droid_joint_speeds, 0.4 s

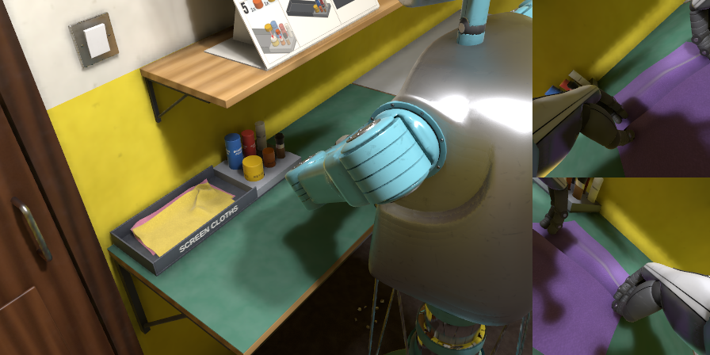R joints 53 86 -94 123 10 -36 85, 368 -368 15, 2 5 -100, 100 -2 2, 1, tips 16 42 122, 20 57 124, 4 60 125. L joints 53 -16 -92 76 7 -89 93, 385 -176 16, 5 -5 -100, -100 2 -5, 25, tips 16 -28 124, 21 -68 126, 4 -68 125. Torso joints 336. Base. Camera -217 738 813, 57 -57 -60, -75 -66 -9

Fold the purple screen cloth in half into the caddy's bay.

[0.01, 0.00, 0.01, 0.01, 0.02, -0.01, -0.02, 1.00, 0.000, 0.003, 0.000, 0.000, 0.000, 0.000, 0.002, -0.003, -0.001, 0.01, 0.00, 0.01, 0.01, 0.01, -0.01, -0.01, 0.64, -0.001, 0.007, 0.000, 0.000, 0.000, 0.000, 0.000, 0.000, 0.000, 0.000, 0.000, 0.000, 0.000]
